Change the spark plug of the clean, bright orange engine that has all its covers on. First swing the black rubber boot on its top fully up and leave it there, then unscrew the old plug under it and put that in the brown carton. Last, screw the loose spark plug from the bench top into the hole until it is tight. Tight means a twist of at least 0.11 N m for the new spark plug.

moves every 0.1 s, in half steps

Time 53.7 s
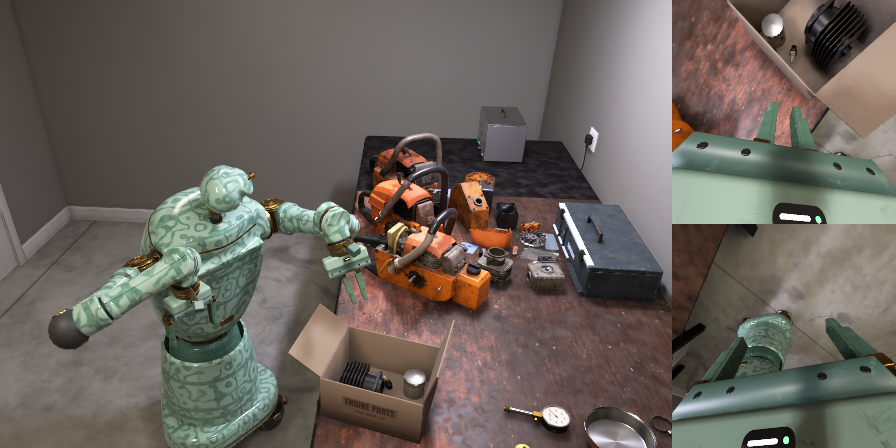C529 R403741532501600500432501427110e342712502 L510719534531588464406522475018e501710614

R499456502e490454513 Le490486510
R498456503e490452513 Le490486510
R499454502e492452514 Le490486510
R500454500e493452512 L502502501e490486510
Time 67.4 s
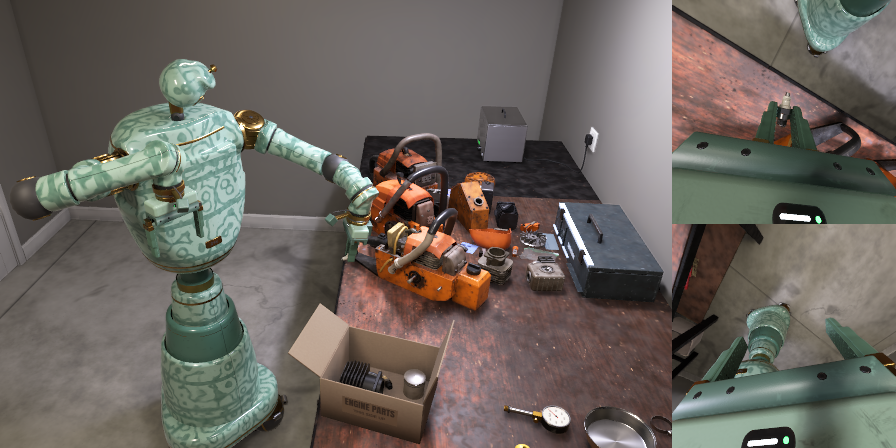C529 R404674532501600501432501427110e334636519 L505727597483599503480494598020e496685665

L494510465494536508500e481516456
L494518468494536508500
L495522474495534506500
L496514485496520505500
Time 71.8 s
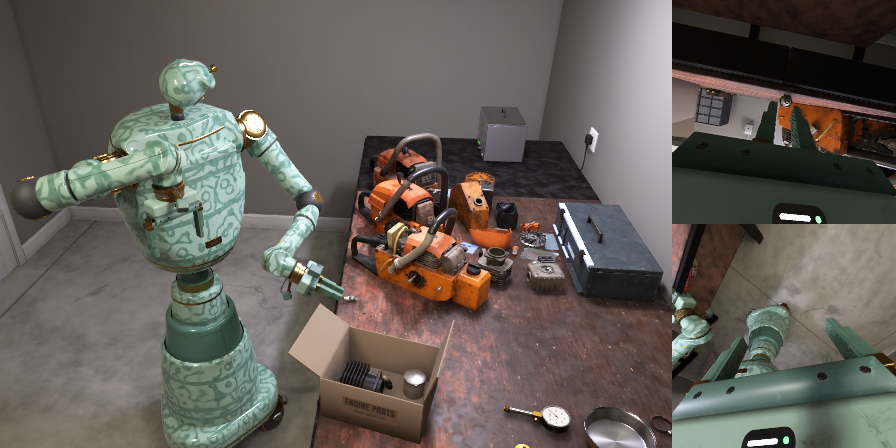C529 R404674532501600501432501427110e334636519 L499755588589543483519500598020e474716665

L492502501492502464500
L493502502493502462500
L493502502493500462500
L492504501492500464500
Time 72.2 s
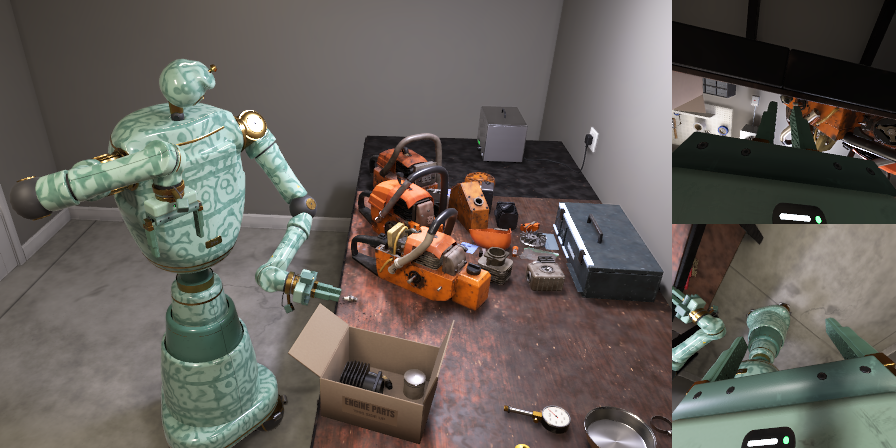C529 R404674532501600501432501427110e334636519 L498756589596519481519500598020e468719663

L492502501493500470500
L494500501494502475500
L497500500498502486500
hold
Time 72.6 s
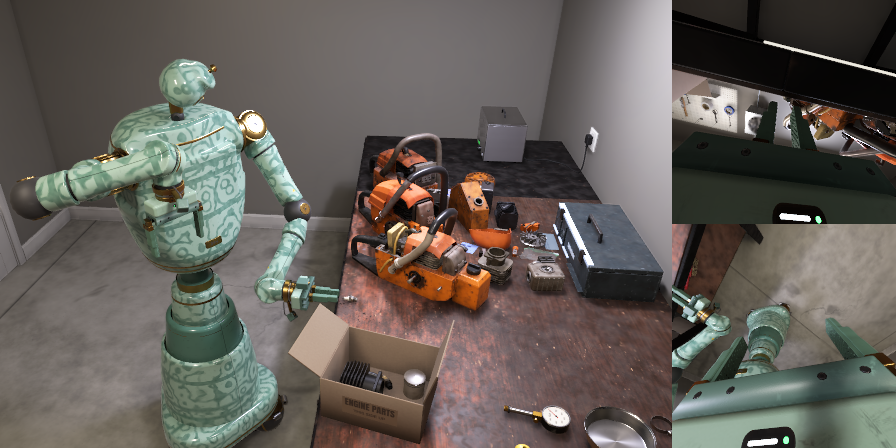C529 R404674532501600501432501427110e334636519 L497756589598500480520500598020e464722660

hold
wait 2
L500500503
L502502504
hold
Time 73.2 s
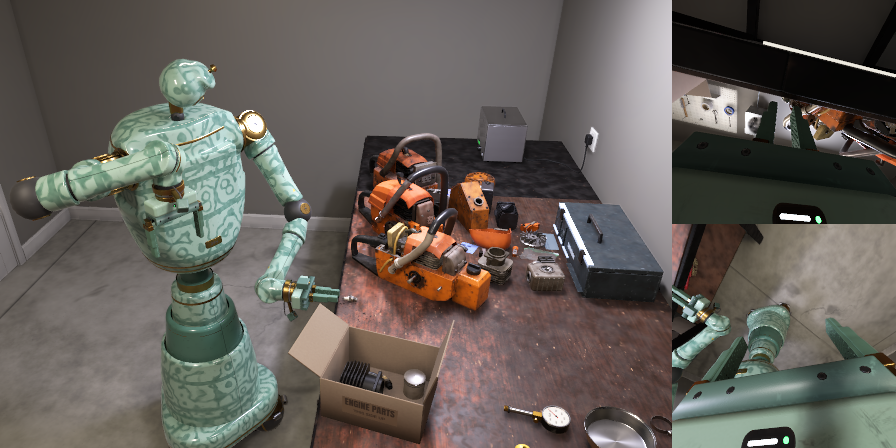C529 R404674532501600501432501427110e334636519 L497756589598500480520500598020e464722660

hold
L500498500
hold
L504500501
L512506501
L520508500
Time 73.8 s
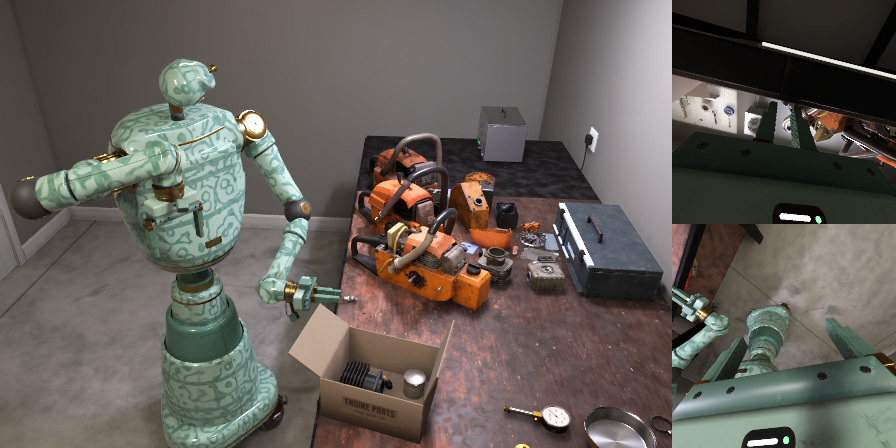C529 R404674532501600501432501427110e334636519 L499757589598500480520500598020e464721660

L524504498
L522502497
L517504498
L510504497
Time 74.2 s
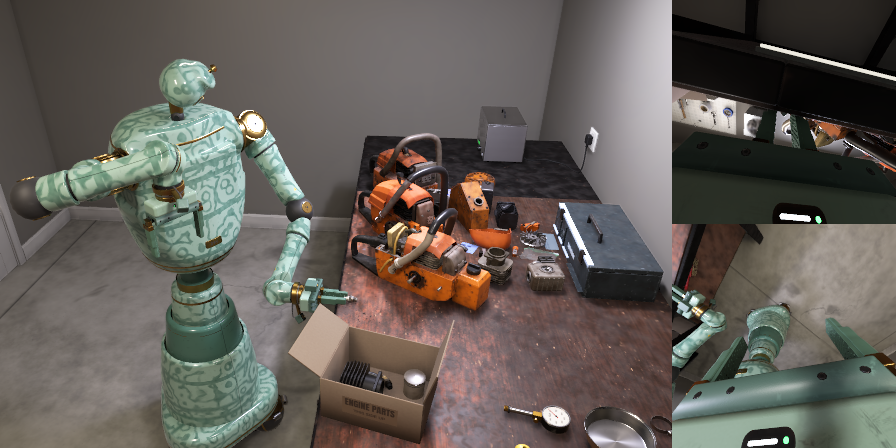C529 R404674532501600501432501427110e334636519 L503758589598500480520500598020e466720659

hold
L503502500500498500500
hold
R500500500 L503502500500500500496
hold
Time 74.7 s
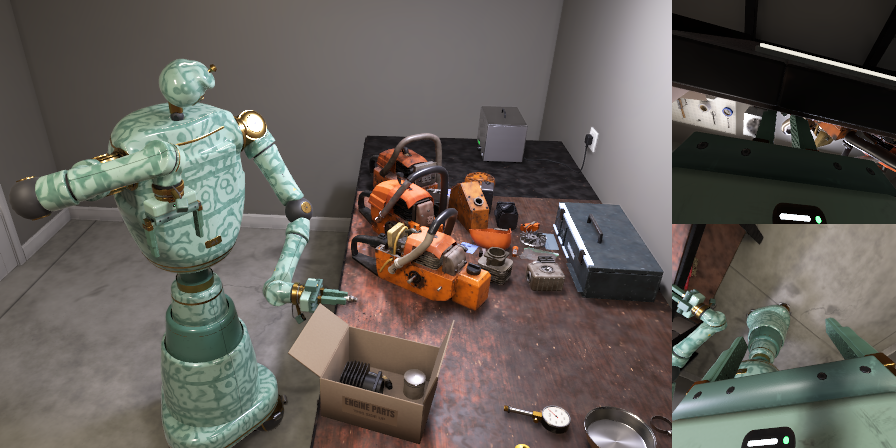C529 R403674532501600501432501427110e334636519 L503758589598500481519500598020e465720659

L503502500500500500480
hold
hold
hold
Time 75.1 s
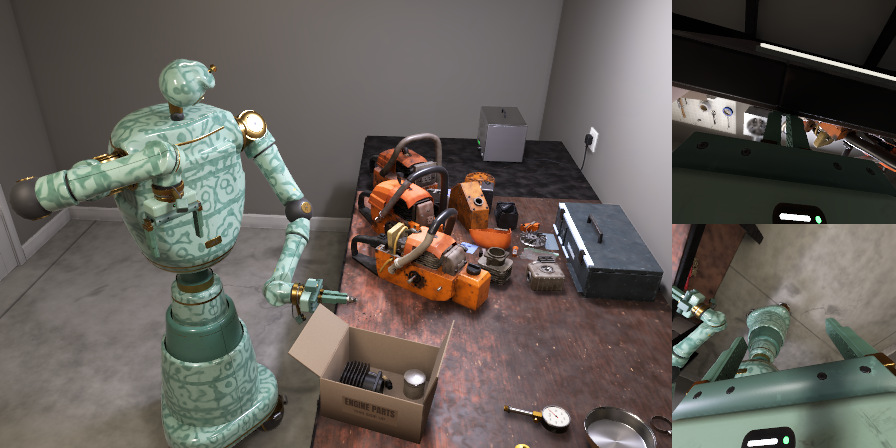C529 R403674532501600501432501427110e334636519 L503758588598500481519500598008e465720659

L503502502
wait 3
Le509490492
L502502501e520478480
Le524472471
